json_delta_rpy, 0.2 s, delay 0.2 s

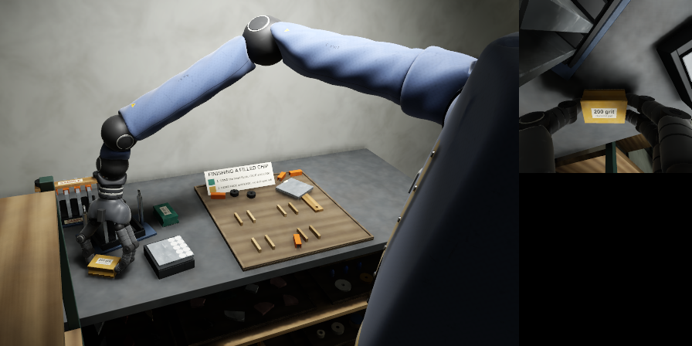R 873 -16 882, -9 30 -95, -95 -31 0, 64, tips 0 -46 176, 15 40 177, -15 42 177. Camera 97 611 1654, 41 -78 -46, -87 -49 5

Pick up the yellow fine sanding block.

{"arm": {"position": {"x": -31.9, "y": -36.8, "z": 19.1}, "rotation": {"roll": -0.8, "pitch": -0.1, "yaw": -11.3}, "grip": 0.31, "thumb": {"thumb_x": 0.0, "thumb_y": 4.9, "thumb_z": -1.7}, "index": {"index_x": 0.0, "index_y": -4.1, "index_z": -0.6}, "middle": {"middle_x": 0.0, "middle_y": -5.4, "middle_z": -0.7}}}
